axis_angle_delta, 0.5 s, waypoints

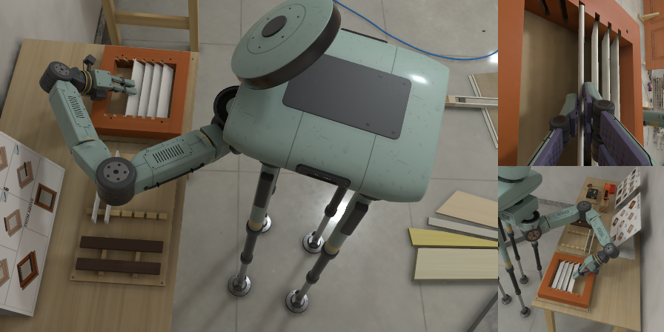R 595 -83 46, -53 -54 -65, -68 -19 71, 5. Base. Camera 46 741 1451, 8 -44 -89, -95 -31 7

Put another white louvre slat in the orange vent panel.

position: -0.6 -0.2 -0.7; rotation: -0.10 0.02 -1.00 0.5; gripper: 2.0
